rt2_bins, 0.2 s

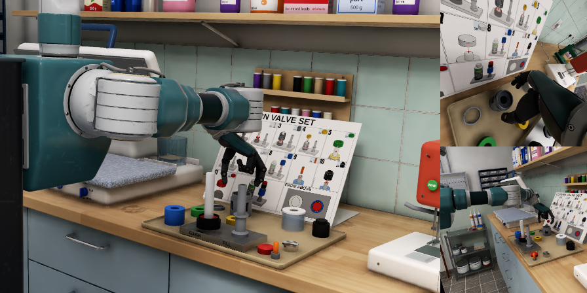R 675 33 103, 0 0 -100, 61 -79 0, 71, tips 15 4 125, 24 90 125, 6 89 126, -10 40 66, -21 39 59. Base. Camera -618 -881 469, 78 60 -17, 61 -79 4

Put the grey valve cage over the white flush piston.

0 129 128 127 128 129 127 65 128 128 128 128 128 128 128 128 128 128 128 128 128 128 128 128 128 128
